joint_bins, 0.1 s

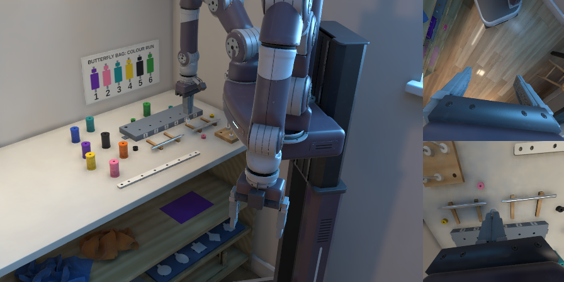R joints 65 45 22 111 -14 1 1, 195 -477 913, 0 -1 -100, 79 62 -1, 4. L joints 60 10 30 128 0 13 -1, 182 402 1039, 0 -1 -100, -87 50 0, 94. Torso joints 841. Base. Camera 470 1184 1704, -19 -85 -48, -98 20 4

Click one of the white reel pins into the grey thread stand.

122 130 125 124 156 134 104 1 128 128 128 128 128 128 128 255 128 128 128 128
